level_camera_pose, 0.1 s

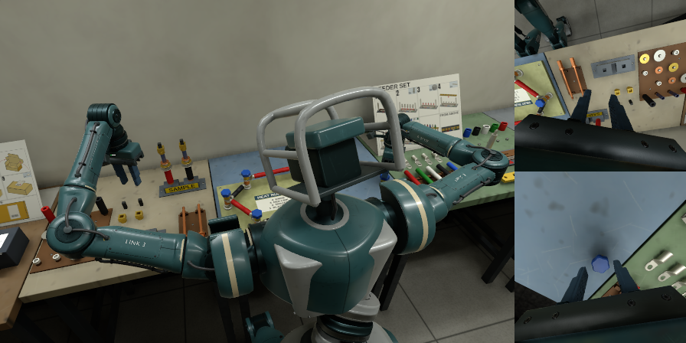R 458 767 944, 0 100 0, 44 0 90, 47. L -400 555 692, 1 100 0, -98 1 21, 33. Base. Camera 822, -3 62 79, 100 6 0
R614692486500600500544500590047 L400639423501600500402501521033 B500500500

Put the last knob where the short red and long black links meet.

R615693486500600501544499590047
